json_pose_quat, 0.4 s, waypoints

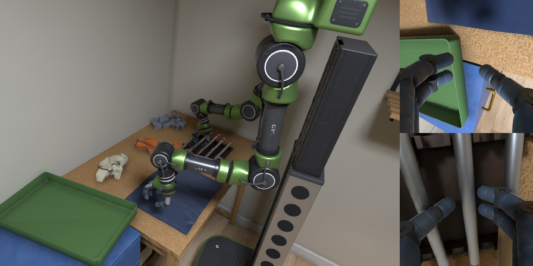R 432 -333 42, 14 -2 -99, 98 -16 14, 26, tips 0 -22 145, 12 21 146, -12 21 147. L 394 287 143, 42 -6 -91, -90 13 -43, 30, tips 0 24 146, 12 -23 146, -12 -23 146. Base. Camera 36 956 939, 25 -81 -52, -92 -37 13
{"right": {"position": [0.432, -0.333, 0.042], "rotation": [0.054, 0.760, 0.646, 0.046], "gripper": 0.026, "thumb": [0.000, -0.022, 0.145], "index": [0.012, 0.021, 0.146], "middle": [-0.012, 0.021, 0.147]}, "left": {"position": [0.394, 0.287, 0.143], "rotation": [0.142, -0.640, 0.737, -0.165], "gripper": 0.030, "thumb": [0.000, 0.024, 0.146], "index": [0.012, -0.023, 0.146], "middle": [-0.012, -0.023, 0.146]}, "base": [0.000, 0.000, 0.000]}

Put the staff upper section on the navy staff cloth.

{"right": {"position": [0.432, -0.333, 0.041], "rotation": [0.056, 0.760, 0.646, 0.048], "gripper": 0.017, "thumb": [0.000, -0.018, 0.145], "index": [0.012, 0.015, 0.146], "middle": [-0.012, 0.016, 0.147]}, "left": {"rotation": [0.141, -0.641, 0.737, -0.162], "index": [0.012, -0.024, 0.146], "middle": [-0.012, -0.024, 0.147]}}
